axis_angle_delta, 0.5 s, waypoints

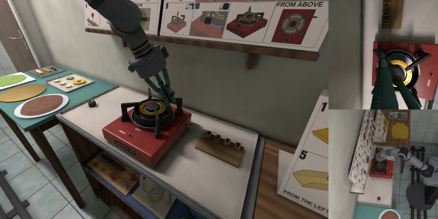R 677 -110 140, 32 -30 -90, -70 -71 -2, 14. Base. Camera 250 -372 434, 69 46 -56, 56 -83 0

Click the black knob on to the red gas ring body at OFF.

position: -0.1 0.1 0.3; rotation: -0.20 -0.97 0.12 0.1; gripper: 2.6
base: 0.0 0.0 0.0
